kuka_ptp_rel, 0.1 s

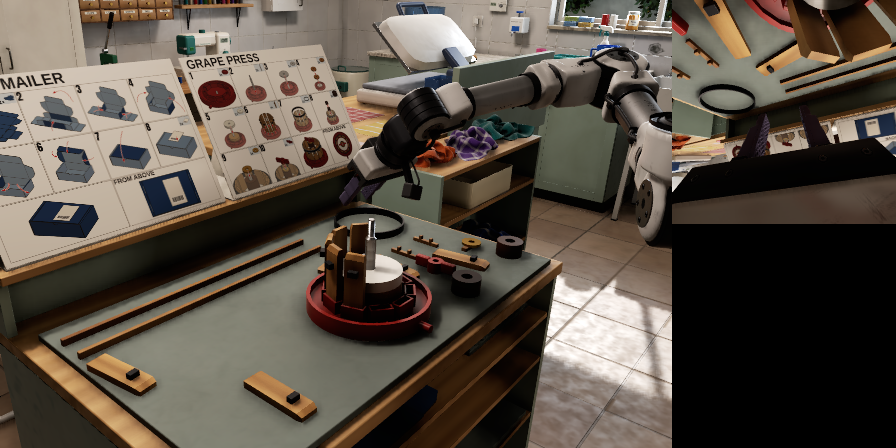R joints 60 107 -88 126 -115 73 82, 763 8 1048, 63 -9 -77, 14 99 -1, 44. Torso joints 676. Base. Camera 114 829 1412, 60 -71 -37, -76 -65 2

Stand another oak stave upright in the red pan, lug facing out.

PTP_REL {A1 -0.20, A2 0.01, A3 -0.09, A4 -0.09, A5 -0.04, A6 0.07, A7 0.06}
SET_base({forward -18.1, left -13.7, turn_left 0.00})
